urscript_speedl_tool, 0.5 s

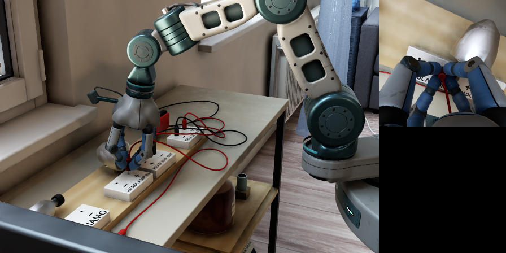R -135 502 1049, -17 98 1, 73 12 67, 13, tips 0 -17 156, 15 0 156, 0 15 155, -16 0 156. Base. Camera 576, 0 37 93, 100 0 0

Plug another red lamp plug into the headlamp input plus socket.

speedl(in_tool([0.002, 0.002, 0.015, 0.00, 0.00, 0.00]), a=5)
rq_move(255)
set_thumb([0.000, 0.005, -0.003])
set_index([-0.010, 0.000, -0.005])
set_middle([0.000, -0.008, -0.003])
set_ring([0.011, 0.000, -0.005])
set_base([0.000, 0.000, 0.000])
